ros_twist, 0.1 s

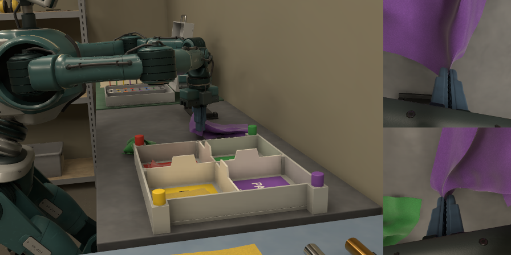R 497 -56 50, 1 1 -100, 94 35 1, 2. L 520 135 67, -1 0 -100, -99 13 1, 2. Base. Camera 232 -1376 401, 17 95 -25, 98 -19 -4

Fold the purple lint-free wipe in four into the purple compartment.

right_twist: {linear: {x: 0.017, y: 0.020, z: 0.126}, angular: {x: -0.01, y: -0.02, z: -0.09}}
right_gripper: {position: 0.003}
left_twist: {linear: {x: 0.002, y: 0.043, z: 0.114}, angular: {x: 0.00, y: -0.01, z: 0.08}}
left_gripper: {position: 0.003}
cmd_vel: {linear: {x: 0.000, y: 0.000}, angular: {z: 0.00}}
